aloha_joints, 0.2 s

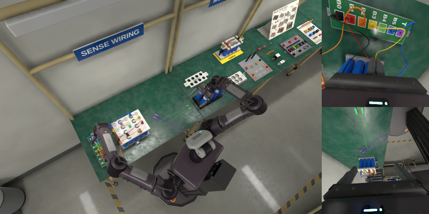R joints 32 147 -62 122 -19 67 46, 268 -419 285, 23 63 -74, -94 34 0, 110. L joints 102 19 -126 56 -63 31 30, 641 192 116, 3 -11 -99, 98 -19 5, 3. Torso joints 673. Base. Camera 140 320 1560, 21 -37 -91, -79 -61 7
[1.784, 0.334, -2.204, 0.974, -1.092, 0.546, 0.527, 0.03, 0.561, 2.558, -1.083, 2.136, -0.328, 1.178, 0.800, 1.00, 0.673, 0.000, 0.000, 0.000]

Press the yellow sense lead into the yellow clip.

[1.756, 0.369, -2.178, 0.969, -1.064, 0.586, 0.510, 0.05, 0.561, 2.558, -1.082, 2.137, -0.328, 1.178, 0.801, 1.00, 0.673, 0.000, 0.000, 0.000]
